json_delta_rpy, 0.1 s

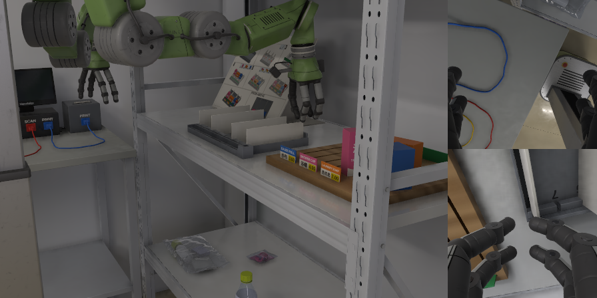R 627 -79 89, 12 2 -99, 20 98 4, 14, tips 19 -15 147, 18 15 146, -18 16 147, -18 -15 146. L 239 525 81, 0 0 -100, 31 -95 0, 126, tips 18 74 147, 18 -74 147, -18 -74 147, -18 74 147. Base. Camera -166 -1137 359, 45 85 -27, 89 -46 -1

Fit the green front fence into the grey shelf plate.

{"right": {"position": {"x": 6.6, "y": -6.3, "z": -0.3}, "rotation": {"roll": 0.5, "pitch": -0.6, "yaw": -3.8}}}
